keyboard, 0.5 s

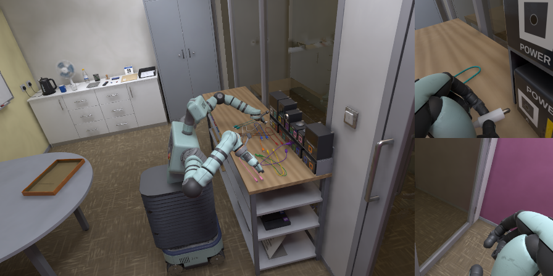R 153 770 1003, 51 85 14, 27 0 -96, 15, tips 14 20 90, 14 59 92, 6 36 62. L 328 973 1853, 53 85 9, 16 0 -99, 2, tips 15 -28 90, 16 -46 92, 5 -38 52. Base. Camera 1013, -7 49 87, 99 13 0

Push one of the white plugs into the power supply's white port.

R> a1 L> d12 f10 w2 q1 x2 thumb -1 8 6 index -2 -6 7
